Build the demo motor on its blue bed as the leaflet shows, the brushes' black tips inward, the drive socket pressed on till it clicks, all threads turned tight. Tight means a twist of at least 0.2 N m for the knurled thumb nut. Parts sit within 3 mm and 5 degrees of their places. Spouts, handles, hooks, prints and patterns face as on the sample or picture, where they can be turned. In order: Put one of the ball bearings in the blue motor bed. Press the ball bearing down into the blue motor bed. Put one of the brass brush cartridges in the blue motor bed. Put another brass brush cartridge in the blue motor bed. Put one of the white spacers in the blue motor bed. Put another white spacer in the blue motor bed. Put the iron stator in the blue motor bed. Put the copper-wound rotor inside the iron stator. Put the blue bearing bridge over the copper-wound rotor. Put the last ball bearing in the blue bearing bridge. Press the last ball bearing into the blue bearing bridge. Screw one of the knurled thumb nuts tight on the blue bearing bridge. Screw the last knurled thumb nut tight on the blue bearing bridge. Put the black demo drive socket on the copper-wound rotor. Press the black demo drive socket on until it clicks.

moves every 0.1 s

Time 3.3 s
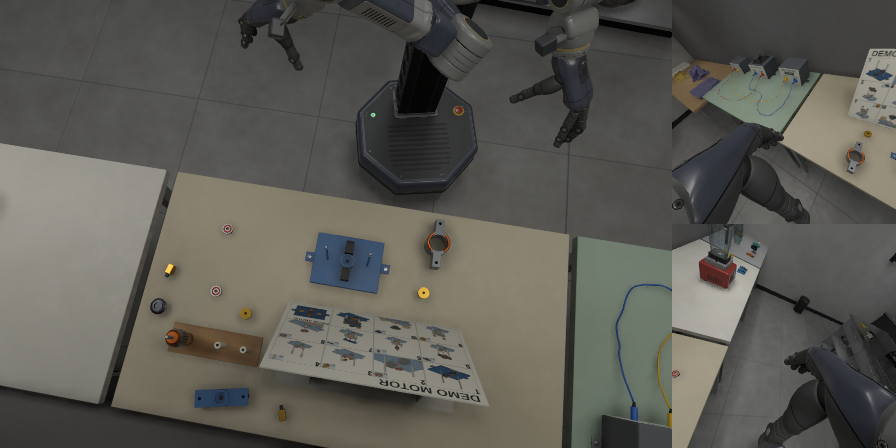C574 R466692392498599487413504549096t515488623i521606624m504606625r487607622l472604602e554685390 L593701361471595488430487570096t515512623i521394624m504394625r487393622l472396602e562697441

R501499501 L501499501
hold
R501497501499500501500
R501495501498500503500e497505498
R500492501497500504500e497508497
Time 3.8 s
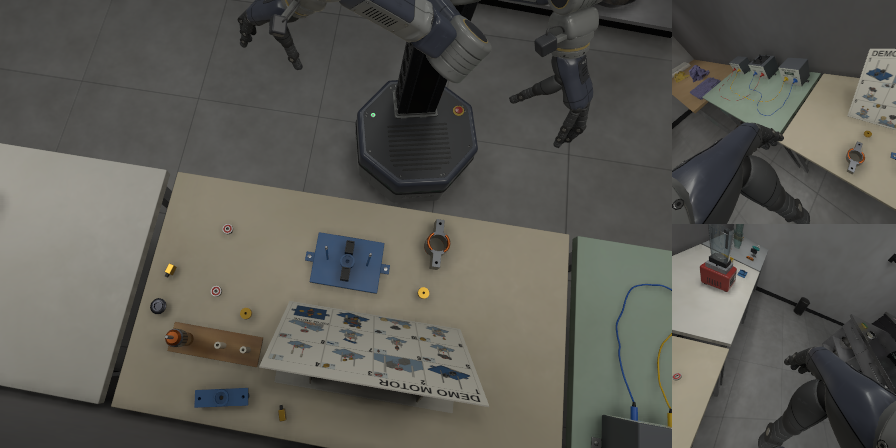C574 R465691391495599485413503549096t515488623i521606624m504606625r487607622l472604602e553686389 L593701361471595488430487570096t515512623i521394624m504394625r487393622l472396602e562697441

R500490500496500505500e495510496
R500487498495499507500e493513495 L501500502
R500484497494498509500e492515495
R502481496494497510500e492517495
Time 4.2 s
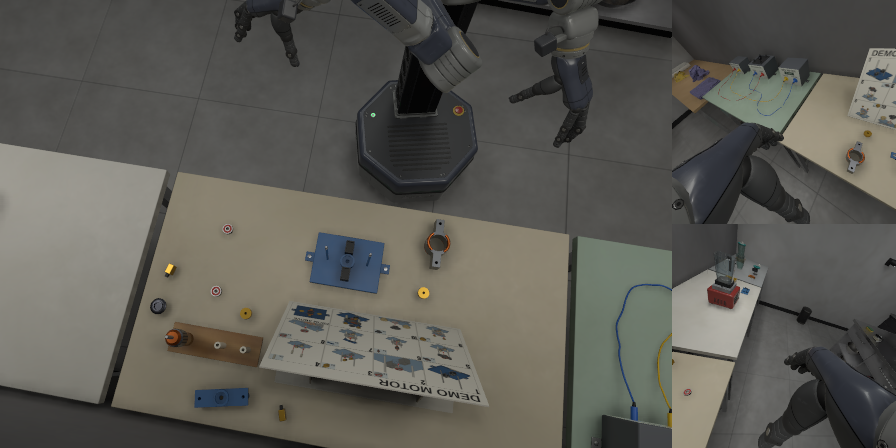C574 R464685390484596477412497547096t515488623i521606624m504606625r487607622l472604602e551691388 L593701361471595488430487570096t515512623i521394624m504394625r487393622l472396602e562697441

R504479494494496512500e488522494
R507476491494494514500e487525494
R510475488494492516500e487525495
R514474485495490517500e485527496
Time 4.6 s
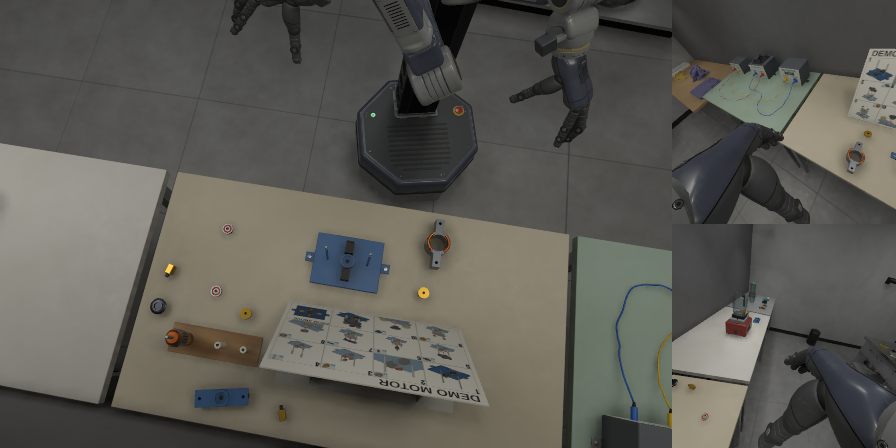C574 R467674384466588467410480539096t515488623i521606624m504606625r487607622l472604602e545701385 L593701361471595488430487570096t515512623i521394624m504394625r487393622l472396602e562697441

R520474482497488519500e483529497
R526476478499486520500e483528499
R532480474501484521500e483529501
R539486470504482521500e480530502
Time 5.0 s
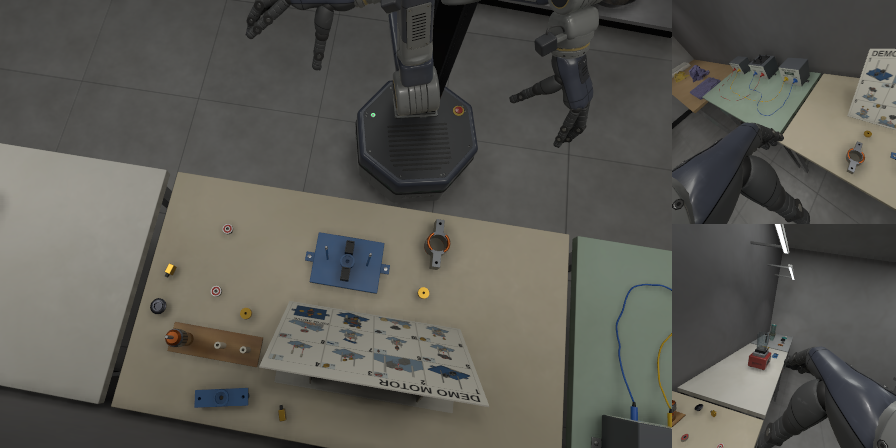C574 R478664373449575458414452518096t515488623i521606624m504606625r487607622l472604602e538713385 L593701361471595488430487570096t515512623i521394624m504394625r487393622l472396602e562697441

R544493467507480521500e481530504
R549501466509479521500e481529506
R555510465511477521500e479529507
R558519465512476520500e480527508
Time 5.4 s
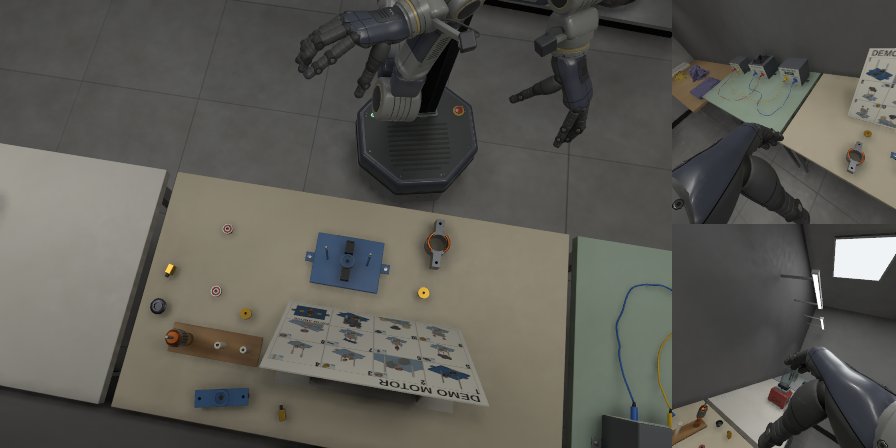C574 R500666356442564450434427483096t515488623i521606624m504606625r487607622l472604602e529725387 L593701361471595488430487570096t515512623i521394624m504394625r487393622l472396602e562697441

R560527466512476518500e482526510
R562535468511476516500e482523511
R562542472510476513500e482521511
R560548477511477510500e484517510
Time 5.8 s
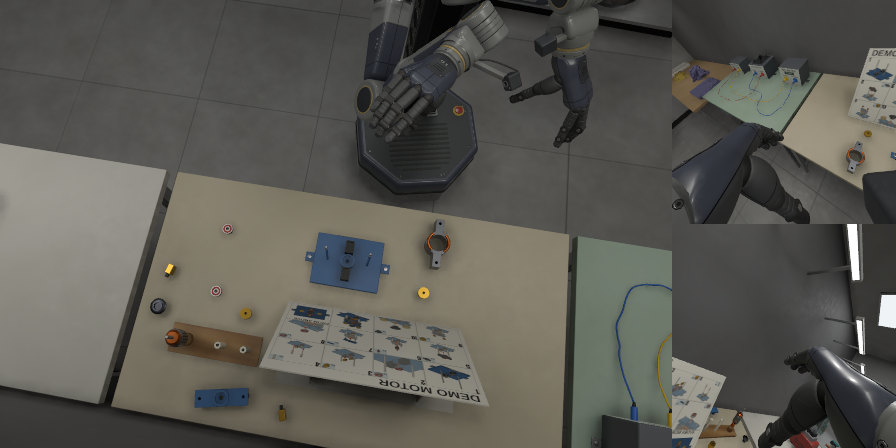C574 R526683342446560441464420451096t515488623i521606624m504606625r487607622l472604602e521735392 L593701361471595488430487570096t515512623i521394624m504394625r487393622l472396602e562697441

R558553482511478507500e485516511
R555557488511479505500e486514511
R551559495512480502500e487513510
R545559501513482500500e489511509
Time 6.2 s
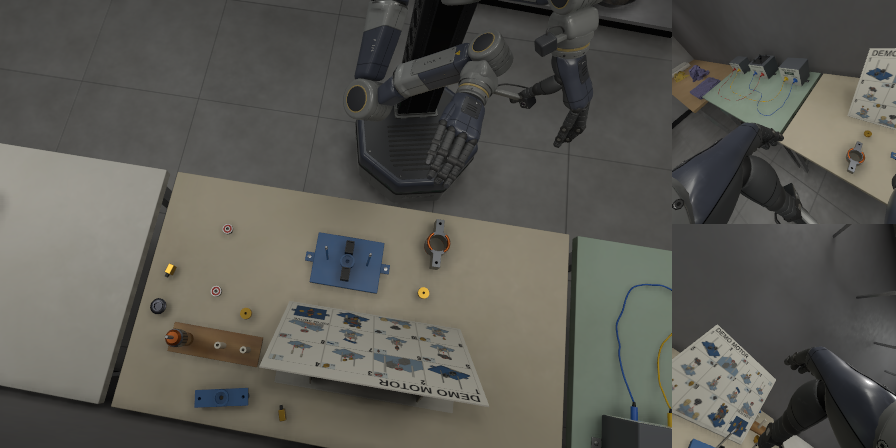C574 R547705337458567438485428432096t515488623i521606624m504606625r487607622l472604602e515742396 L593701361471595488430487570096t515512623i521394624m504394625r487393622l472396602e562697441

R539558506513485499500e490510509
R533555510513487499500e492509509
R528549513513489499500e493507507
R522543514512491499500e494506506
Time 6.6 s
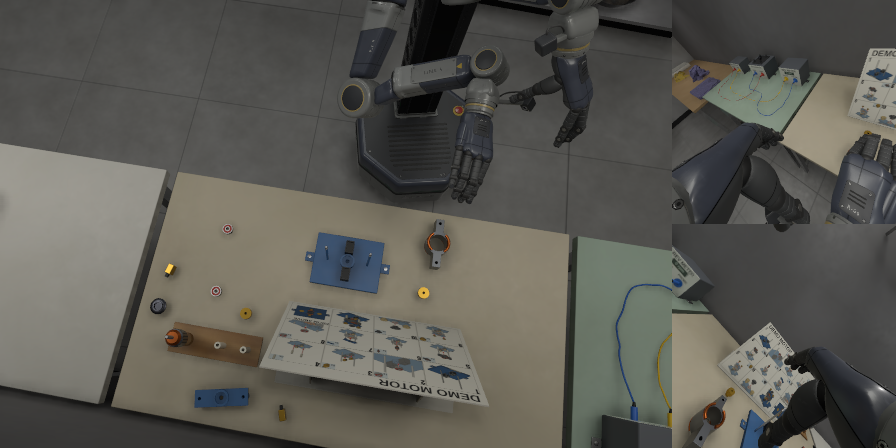C574 R564733342472580447501445417096t515488623i521606624m504606625r487607622l472604602e511745400 L593701361471595488430487570096t515512623i521394624m504394625r487393622l472396602e562697441

R517536514510493499500e495505505
R513528513508495499500e496504504
R509520510506497499500e498503503
R506511506503498499500e499502502
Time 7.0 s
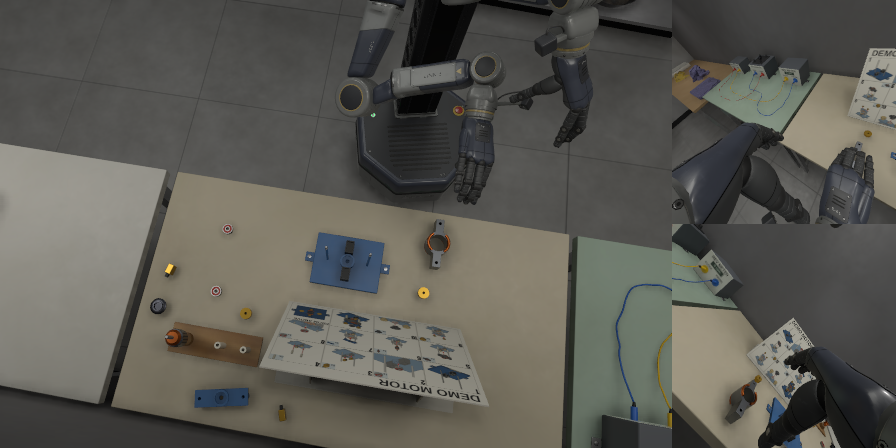C574 R569744346476585453506453412096t515488623i521606624m504606625r487607622l472604602e510747402 L593701361471595488430487570096t515512623i521394624m504394625r487393622l472396602e562697441

R503504503e499500501
R501500501501500500500
hold
hold
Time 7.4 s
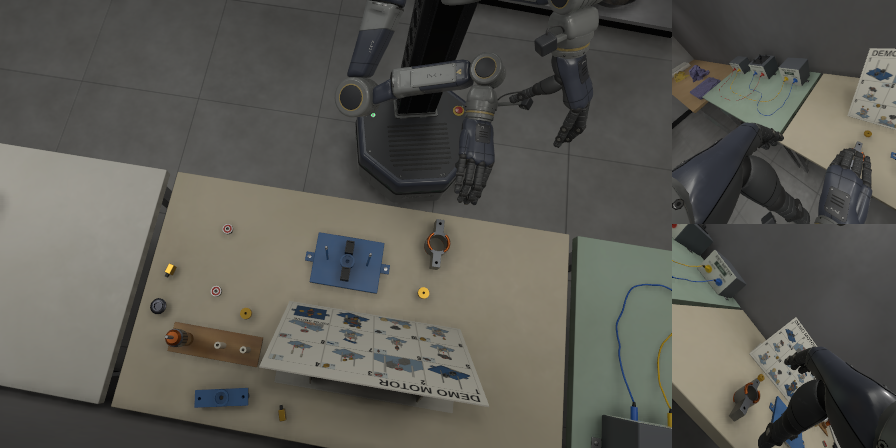C574 R569745347476586455506455411096t515488623i521606624m504606625r487607622l472604602e510747402 L593701361471595488430487570096t515512623i521394624m504394625r487393622l472396602e562697441

hold
hold
R501499502
R501498502
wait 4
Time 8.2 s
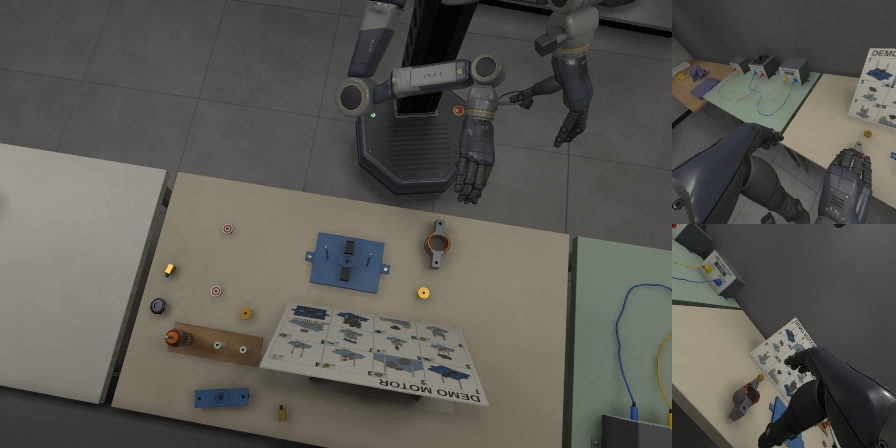C574 R569745347476586455506455411096t515488623i521606624m504606625r487607622l472604602e510747402 L593701361471595488430487570096t515512623i521394624m504394625r487393622l472396602e562697441

L500501500499503501500
L498504498498507502500
L497507496496512503500
L496509493493516504500
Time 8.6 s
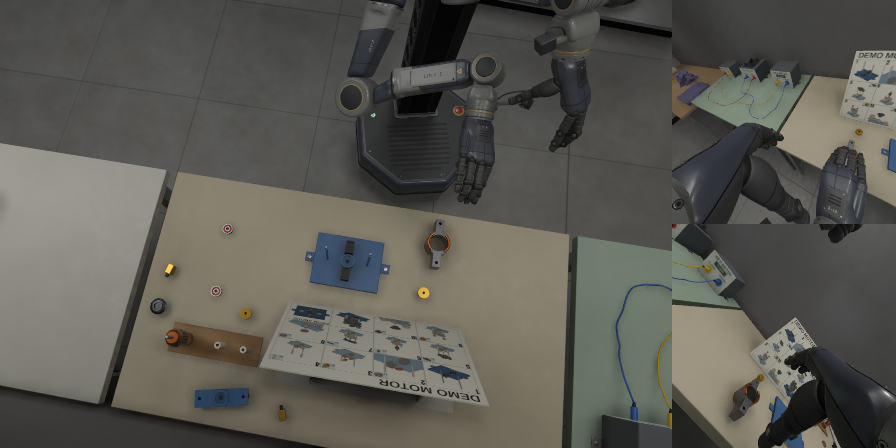C574 R569745347476586455506455411096t515488623i521606624m504606625r487607622l472604602e510747402 L592703360467594489438488577096t515512623i521394624m504394625r487393622l472396602e562697441

L496510492490519505500
L497508491486520505500e499501503
L501506491482519504500e499500504
L507504492478516502500e498502506
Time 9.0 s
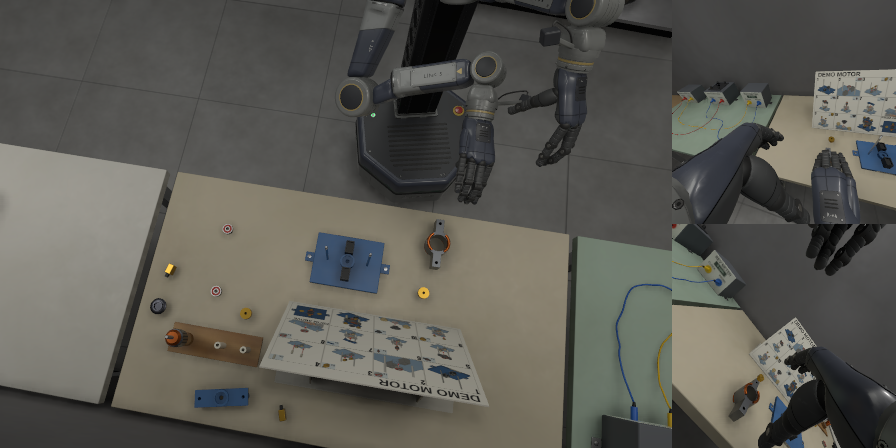C574 R569745347476586455506455411096t515488623i521606624m504606625r487607622l472604602e510747402 L590706355457588482463501593096t515512623i521394624m504394625r487393622l472396602e561698443

L515502494476512500500e499504503
R501499502 L523499496475507497500e499502503
L530498498475501495500e498502505
L534498502477496493500e499503505
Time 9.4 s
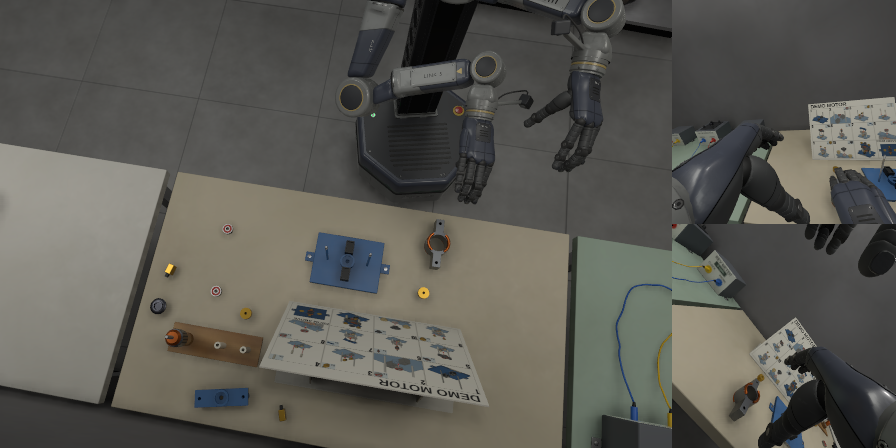C574 R569745347476586455506455411096t515488623i521606624m504606625r487607622l472604602e510747402 L599706351456578456475537590096t515512623i521394624m504394625r487393622l472396602e561699445

R501499501 L537497506481493492500e499503503
L536497509484492492500e498502503
L532499509488491493500e499501503
L526499509492492494500e499502502
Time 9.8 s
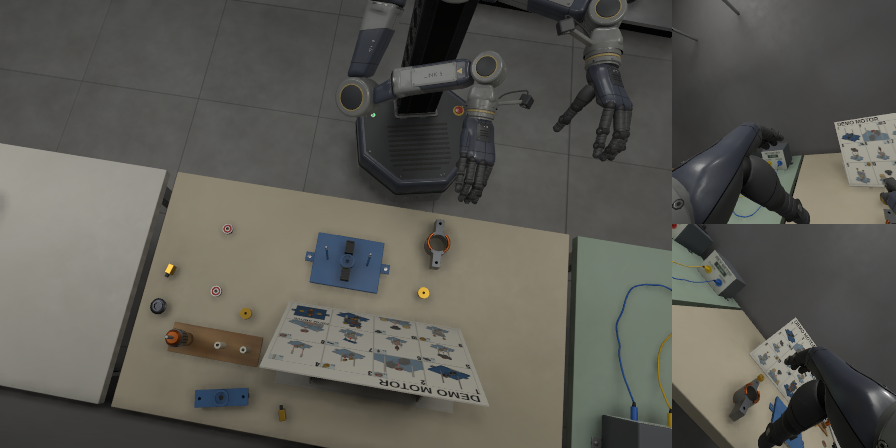C574 R569745347476586455506455411096t515488623i521606624m504606625r487607622l472604602e510747402 L615705353471569433471560574096t515512623i521394624m504394625r487393622l472396602e560699447

L517499507495495496500e500500500
L508500504497497498500e501499501
hold
L501499501500500500500
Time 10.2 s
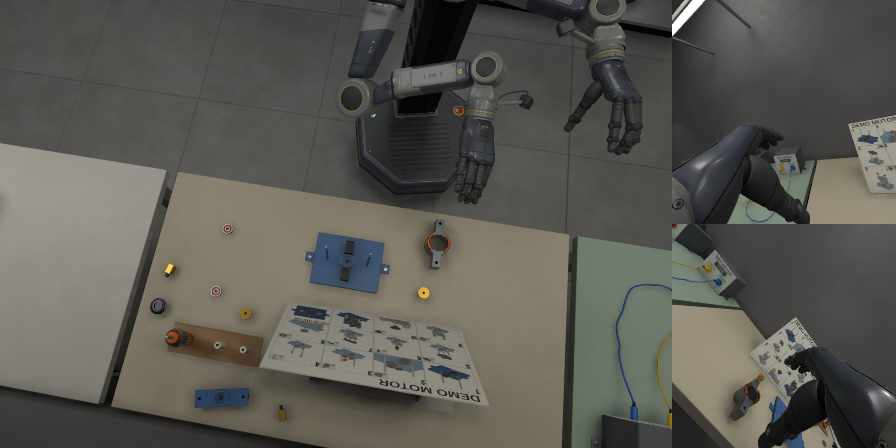C574 R569745347476586455506455411096t515488623i521606624m504606625r487607622l472604602e510748401 L619705354478566428469565569096t515512623i521394624m504394625r487393622l472396602e560700448

hold
hold
L500499501
L500497500
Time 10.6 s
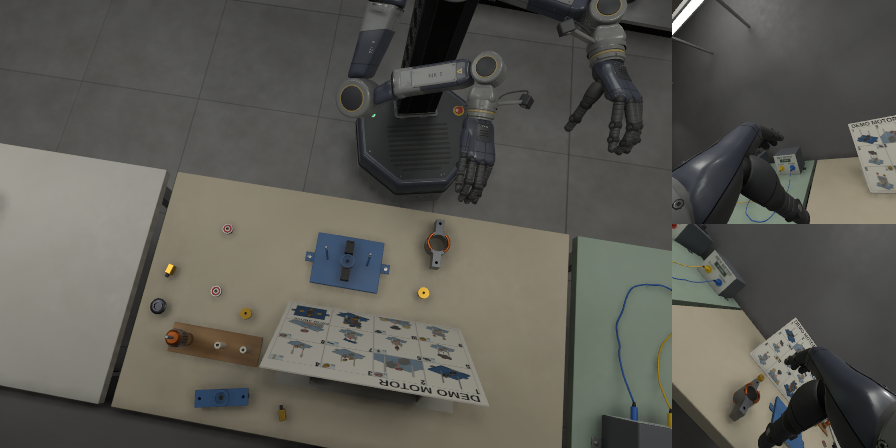C574 R569745347476586455506455411096t515488623i521606624m504606625r487607622l472604602e510748401 L619705354478566429470565570096t515512623i521394624m504394625r487393622l472396602e560699447

L501494500499500499500
L502490499498501498500e500506493
L501487498497501497500e502510490
L501483497496501496500
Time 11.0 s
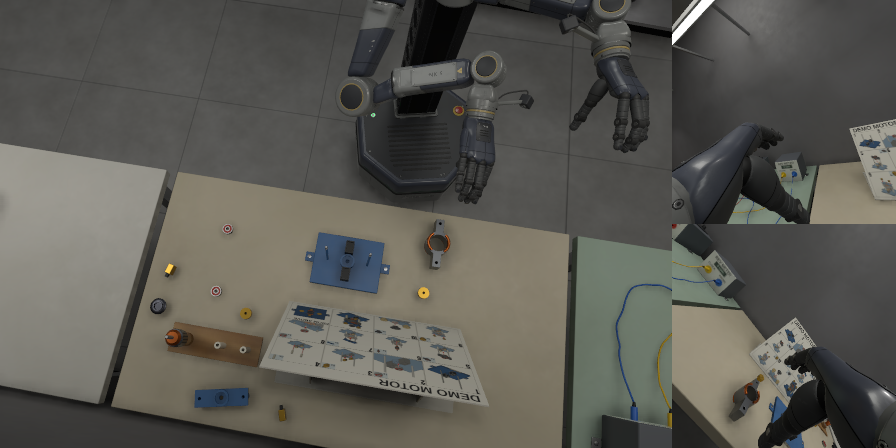C574 R569745347476586455506455411096t515488623i521606624m504606625r487607622l472604602e510747402 L620700353479565427473568568096t515512623i521394624m504394625r487393622l472396602e561701445

L501480497495501495500
L501476496494501494500e504509488
L500473497494502493500e506512484
L499471497494502492500e506511484
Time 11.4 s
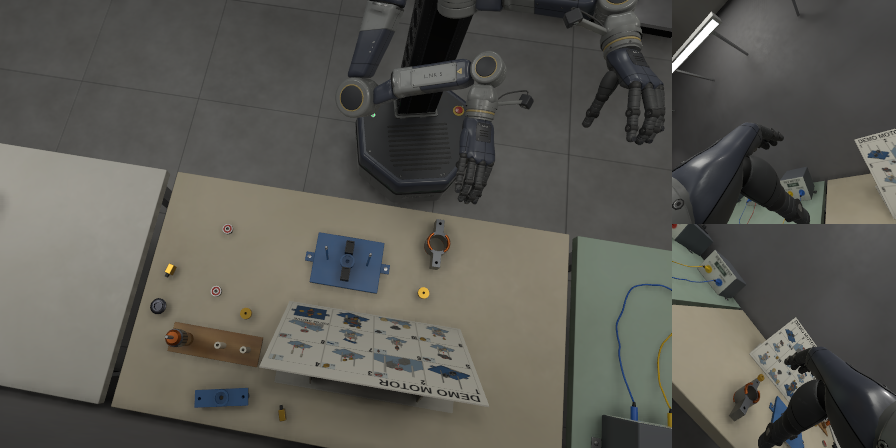C574 R569745347476586455506455411096t515488623i521606624m504606625r487607622l472604602e510747402 L620689351484560422481576562096t515512623i521394624m504394625r487393622l472396602e562704441

L498470498494502491500e506512484
L495469499494502489500e508514483
L493468499494502487500e509514482
L491468500494502486500e511513481
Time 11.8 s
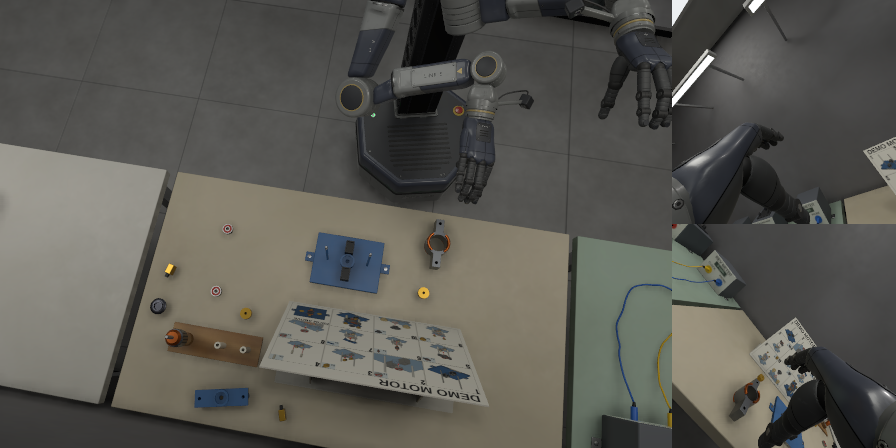C574 R569745347476586455506455411096t515488623i521606624m504606625r487607622l472604602e510747402 L618677350491556418495582557096t515512623i521394624m504394625r487393622l472396602e565709434

L489469501495502485500e512514480
L486471502496501484500e514515480
L482475502497501482500e516518479
L480479502497501480500e518518479
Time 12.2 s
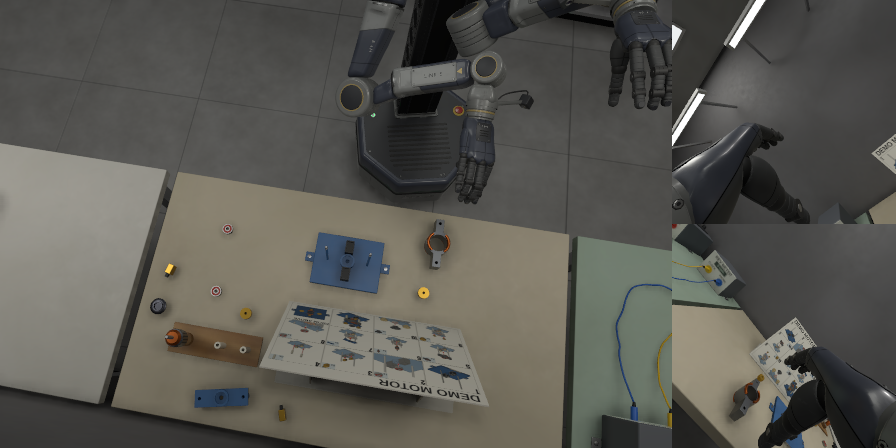C574 R569745347476586455506455411096t515488623i521606624m504606625r487607622l472604602e510747402 L611664350505552414521583551096t515512623i521394624m504394625r487393622l472396602e571716425

L478484502498501479500e520518479
L476490502500500478500e521518480
L474497501502498477500e524518480
L474503499503497477500e525518481
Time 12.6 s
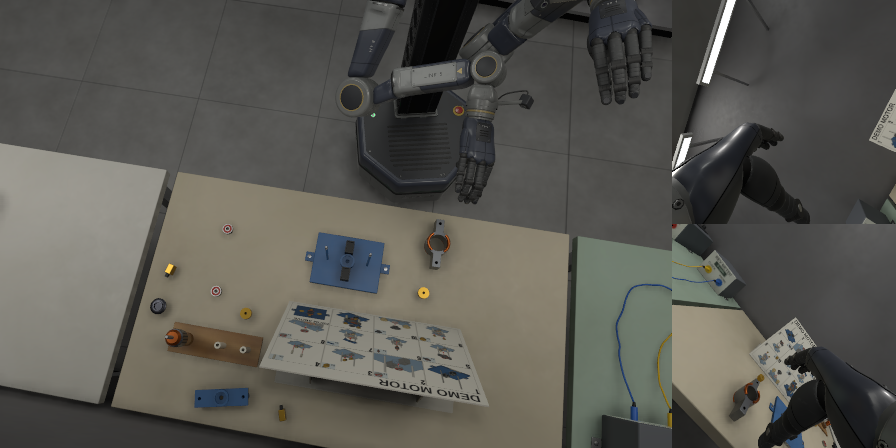C574 R569745347476586455506455411096t515488623i521606624m504606625r487607622l472604602e510747402 L601660350524548415547571553096t515512623i521394624m504394625r487393622l472396602e580724416

L475510498504496476500e526517482
L478515497505495476500e527515483
L484515497503494479500e531513482
L494507500499493486500e537509479
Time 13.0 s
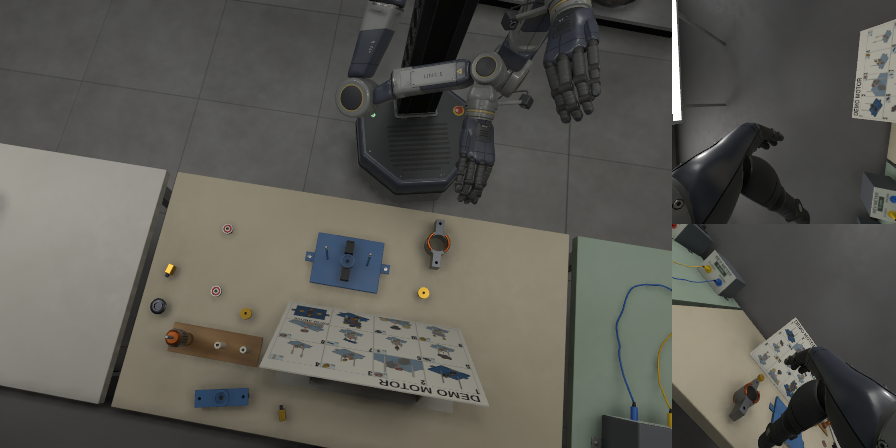C574 R569745347476586455506455411096t515488623i521606624m504606625r487607622l472604602e510747402 L593666348546540421562549561096t515512623i521394624m504394625r487393622l472396602e592730408

L505496503495494494500e543502475
L513487506490495501500e549496474
L515486508488496504500e553492476
L513490507489497503500e555489480
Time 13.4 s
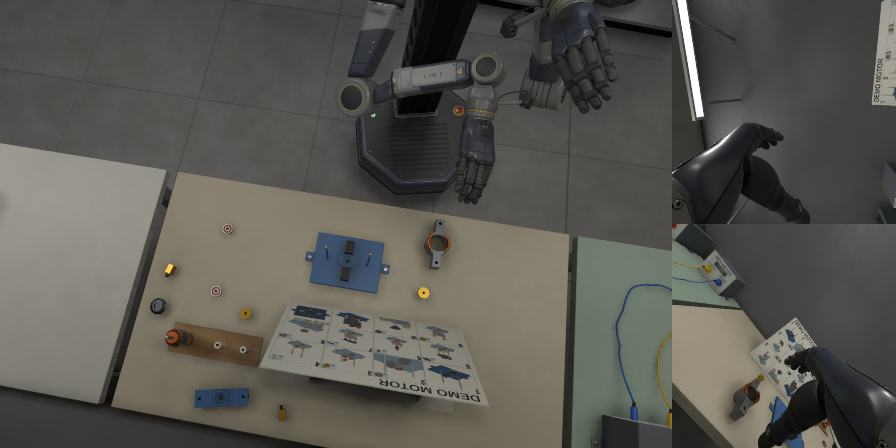C574 R569745347476586455506455411096t515488623i521606624m504606625r487607622l472604602e510747402 L597662350552530420557557559096t515512623i521394624m504394625r487393622l472396602e613729398

L508496504491499502500e557488484
L500501500493505503500e558487489
L490506495495512504500e558485495
L481511494499518506500e558484499
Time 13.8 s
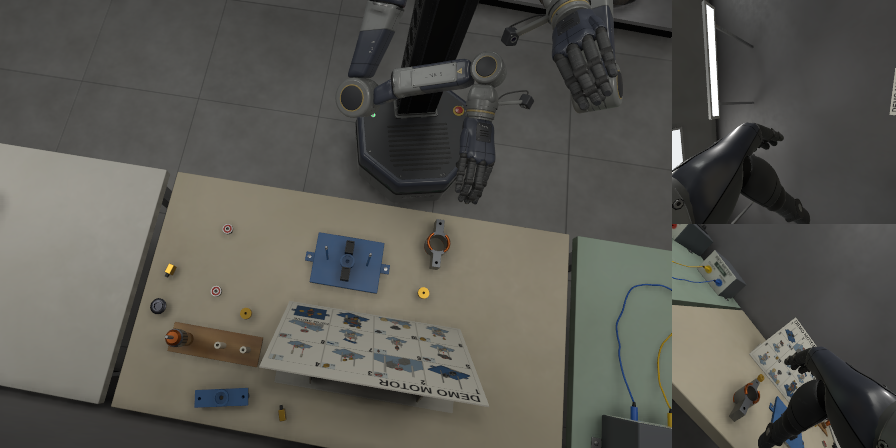C574 R569745347476586455506455411096t515488623i521606624m504606625r487607622l472604602e510747402 L596662348542523412559566546096t515512623i521394624m504394625r487393622l472396602e638723392

L477518495504522508500e553483504
L477526497509523509500e550484508
L480533500514521510500e546485511
L485538503518518511500e544484514
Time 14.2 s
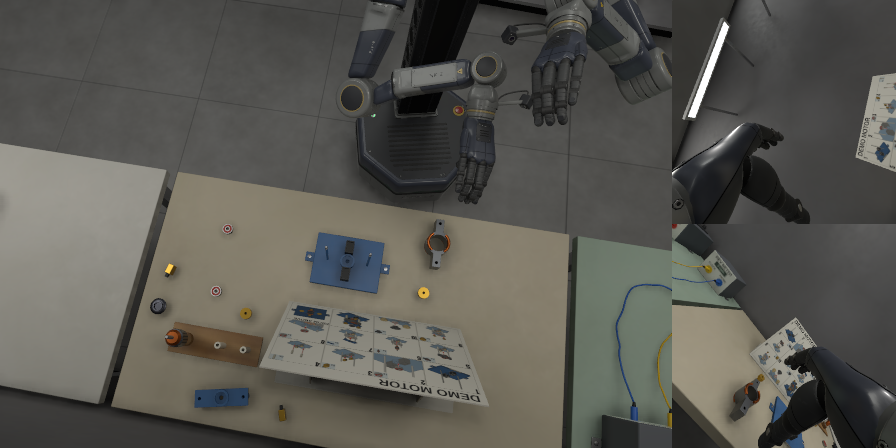C574 R569745347476586455506455411096t515488623i521606624m504606625r487607622l472604602e510747402 L585676347510541409563568538096t515512623i521394624m504394625r487393622l472396602e659716395

L491541505521515513500e541484517
L496544507523512514500e539485520
L501544510524509514500e536485522
L505543512526505514500e533486522
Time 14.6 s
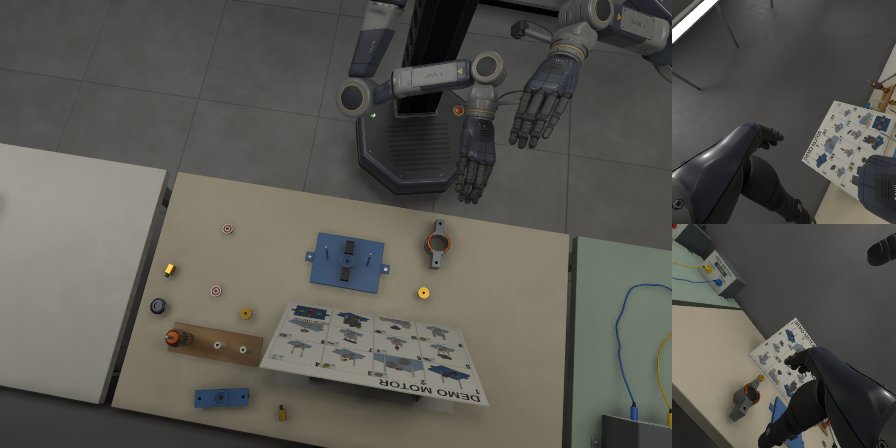C574 R570745347476586455506455411096t515488623i521606624m504606625r487607622l472604602e510747402 L584697351486569429556564552096t515512623i521394624m504394625r487393622l472396602e677709403

L508540514526502515500e530487523
L509536515526500515500e527486523
L511533515525498514500e522487522
L512529514524496514500e521488522
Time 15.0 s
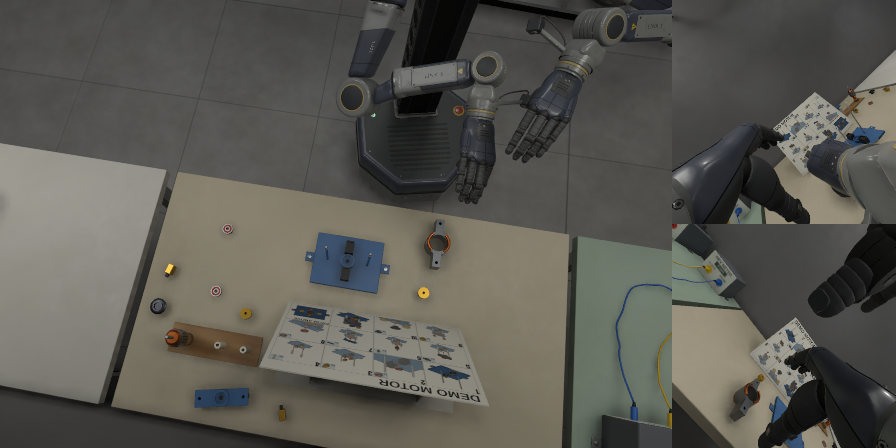C574 R570745347476586455506455411096t515488623i521606624m504606625r487607622l472604602e510747402 L587711357471585456544553572096t515512623i521394624m504394625r487393622l472396602e689703413

Re499499500 L512524514523495514500e518489521
L511520513521495513500e516492520
L510517512518494512500e513493518
L509514510516493511500e511492516
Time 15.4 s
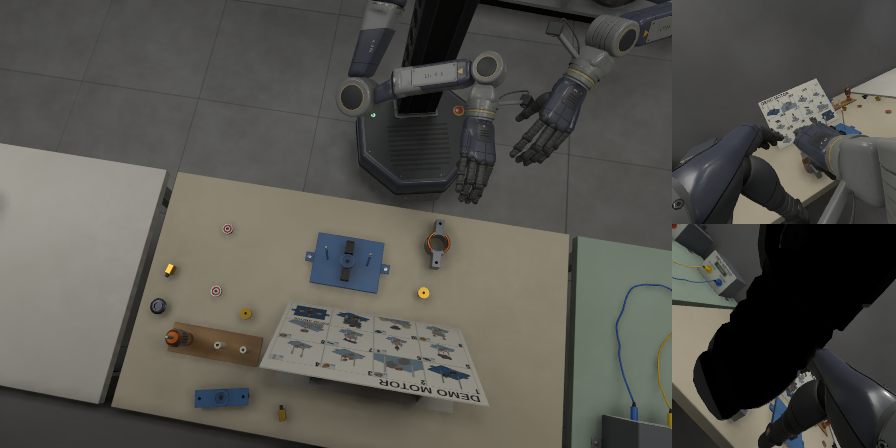C574 R570745347476586455506455411096t515488623i521606624m504606625r487607622l472604602e510747402 L592722364454587482526532591096t515512623i521394624m504394625r487393622l472396602e696699422

L508511509514494509500e509492514
L507508507511495507500e506493511
L505506506509496506500e504496508
L503504505506497505500e503499506
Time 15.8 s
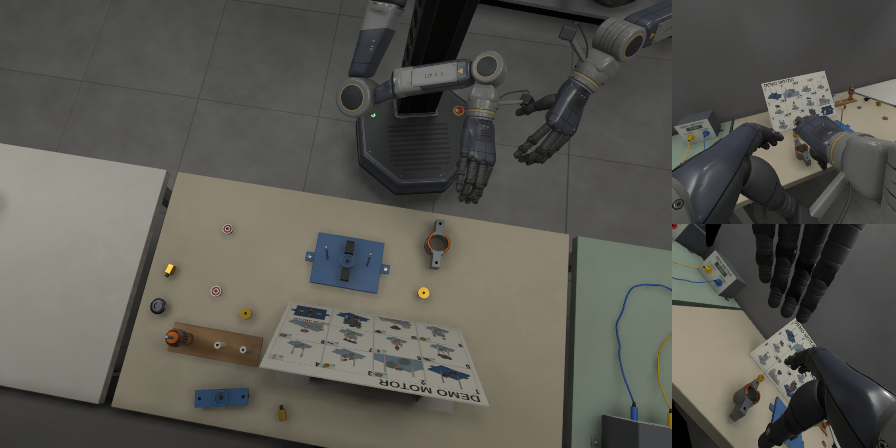C574 R570745347476586455507455411096t515488623i521606624m504606625r487607622l472604602e510747402 L595725367445583493517519597096t515512623i521394624m504394625r487393622l472396602e699696428

L502502503504498503500e501499503
hold
hold
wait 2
L499499502
